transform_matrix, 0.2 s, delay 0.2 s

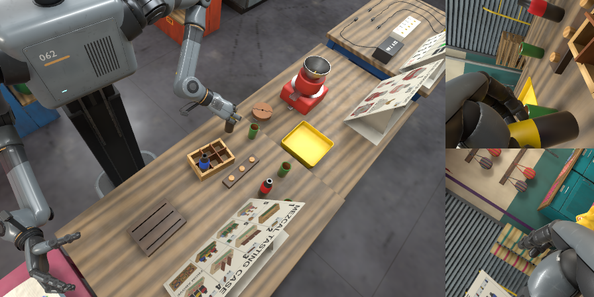R 459 -284 218, 60 79 14, 80 -60 0, 96, tips 17 -13 122, 29 106 123, 6 107 125, -18 107 121. L 296 397 120, -1 59 -81, -96 -22 -15, 30, tips 17 -23 123, 25 -68 125, 6 -69 125, -13 -42 57. Camera 748 -98 979, -35 38 -86, 63 78 8
right matrix: -0.087 0.797 0.598 0.459 -0.106 -0.604 0.790 -0.284 0.991 0.005 0.137 0.218; gripper: 0.096; thumb: 0.017 -0.013 0.122; index: 0.029 0.106 0.123; middle: 0.006 0.107 0.125; ring: -0.018 0.107 0.121
left matrix: 0.271 -0.963 -0.006 0.296 -0.779 -0.222 0.587 0.397 -0.566 -0.154 -0.810 0.120; gripper: 0.030; thumb: 0.017 -0.023 0.123; index: 0.025 -0.068 0.125; middle: 0.006 -0.069 0.125; ring: -0.013 -0.042 0.057

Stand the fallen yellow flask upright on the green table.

right matrix: -0.087 0.798 0.597 0.459 -0.107 -0.603 0.791 -0.284 0.991 0.005 0.137 0.218; index: 0.029 0.106 0.124
left matrix: 0.100 -0.995 -0.007 0.289 -0.649 -0.071 0.758 0.398 -0.754 -0.071 -0.653 0.104; gripper: 0.015; thumb: 0.019 -0.047 0.116; index: 0.025 -0.056 0.122; middle: 0.006 -0.056 0.120
